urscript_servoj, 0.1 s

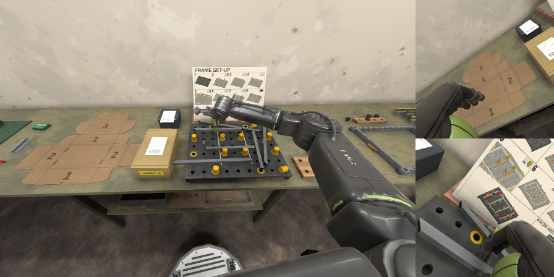R joints 81 29 -89 76 50 -66 65, 641 -149 911, 0 0 -100, 99 -14 0, 10, tips 15 35 124, 24 60 126, 6 60 125, -10 42 56, -22 41 51. L joints 74 108 -34 121 104 -86 20, 303 431 1178, 0 0 -100, -100 0 0, 96, tips 15 12 123, 21 -106 124, 4 -106 125, -13 -107 122, -28 -104 102. Torso joints 419. Base. Head -10 45. Camera 102 -12 1391, 70 -12 -71, -18 -98 0
servoj([1.4203, 0.5005, -1.5551, 1.3347, 0.8804, -1.1584, 1.1278]) # right
rq_move(228) # right
set_thumb([0.015, 0.035, 0.124]) # right
set_index([0.024, 0.060, 0.126]) # right
set_middle([0.006, 0.060, 0.125]) # right
set_ring([-0.010, 0.042, 0.056]) # right
set_little([-0.022, 0.041, 0.051]) # right
servoj([1.2899, 1.8807, -0.6019, 2.1039, 1.8147, -1.5013, 0.3426]) # left
rq_move(0) # left
set_thumb([0.015, 0.012, 0.123]) # left
set_index([0.021, -0.106, 0.124]) # left
set_middle([0.004, -0.106, 0.125]) # left
set_ring([-0.013, -0.107, 0.122]) # left
set_little([-0.028, -0.104, 0.102]) # left
set_torso([0.419])
set_base([0.000, 0.000, 0.0000])
set_head([-0.1762, 0.7841])

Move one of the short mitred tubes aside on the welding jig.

servoj([1.4157, 0.4979, -1.5657, 1.3464, 0.8450, -1.1598, 1.1506]) # right
rq_move(255) # right
set_thumb([0.017, 0.051, 0.118]) # right
set_index([0.022, 0.051, 0.123]) # right
set_middle([0.005, 0.052, 0.122]) # right
set_ring([-0.010, 0.042, 0.057]) # right
set_little([-0.021, 0.040, 0.052]) # right
set_head([-0.1751, 0.7843])
